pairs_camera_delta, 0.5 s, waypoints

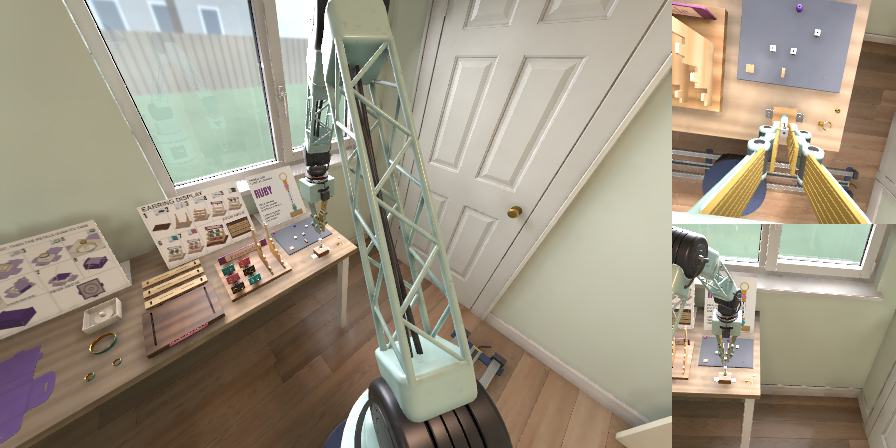R -74 14 1022, 0 80 60, 78 -37 50, 12. Base. Camera 790, 0 -80 -60

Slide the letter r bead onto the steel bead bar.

position x=+0 y=+15 z=+11 rotation rx=+0.0 ry=-0.4 rz=-0.3 grip=-12 | base forward=+0 left=+0 turn_left=+0.0
